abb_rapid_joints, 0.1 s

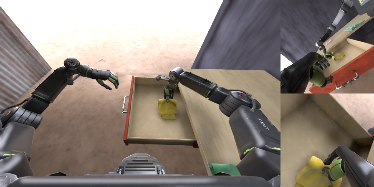R joints 69 33 -78 72 71 -82 40, 524 -193 721, -55 1 -84, 84 -1 -55, 5, tips 13 26 124, 21 46 124, 7 46 125, -13 47 122, -28 49 110. L joints 57 45 -46 79 122 -79 -69, 499 164 879, -1 -44 -90, 3 90 -44, 31, tips 15 -24 124, 21 -70 125, 4 -70 125, -12 -70 121, -28 -72 110. Torso joints 311. Base. Head 0 49. Camera 101 0 1277, 66 0 -75, 0 -100 0
T_ROB_R: MoveAbsJ [69.3,33.0,-78.2,72.4,71.1,-81.7,39.6], vmax, fine, tool0;
T_ROB_R: g_MoveTo 5.1;
T_ROB_R: Set_thumb [13.0,26.0,124.0];
T_ROB_R: Set_index [21.1,46.0,124.2];
T_ROB_R: Set_middle [7.5,46.1,124.8];
T_ROB_R: Set_ring [-13.0,47.5,122.0];
T_ROB_R: Set_little [-27.8,49.0,109.6];
T_ROB_L: MoveAbsJ [57.0,45.0,-46.0,79.3,121.7,-78.6,-69.0], vmax, fine, tool0;
T_ROB_L: g_MoveTo 31.2;
T_ROB_L: Set_thumb [14.9,-23.7,124.5];
T_ROB_L: Set_index [20.8,-69.8,125.2];
T_ROB_L: Set_middle [3.9,-70.1,125.2];
T_ROB_L: Set_ring [-12.4,-70.2,121.4];
T_ROB_L: Set_little [-27.7,-72.5,109.5];
Set_torso [310.7];
Set_base [0.0,0.0,0.0];
Set_head [0.0,48.7];

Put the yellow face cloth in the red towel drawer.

T_ROB_R: MoveAbsJ [69.2,30.8,-78.0,67.5,68.8,-78.4,37.5], vmax, fine, tool0;
T_ROB_R: g_MoveTo 0.0;
T_ROB_R: Set_thumb [19.0,61.3,110.0];
T_ROB_R: Set_index [19.0,29.0,115.9];
T_ROB_R: Set_middle [4.8,37.4,119.7];
T_ROB_R: Set_ring [-12.8,46.8,121.7];
T_ROB_R: Set_little [-27.7,49.8,109.6];
T_ROB_L: g_MoveTo 31.5;
T_ROB_L: Set_thumb [14.8,-23.7,124.7];
T_ROB_L: Set_index [20.5,-70.1,125.8];
T_ROB_L: Set_middle [3.9,-69.9,125.1];
T_ROB_L: Set_ring [-12.5,-69.7,121.9];
T_ROB_L: Set_little [-27.8,-72.6,109.5];
Set_base [-0.1,0.0,0.0];
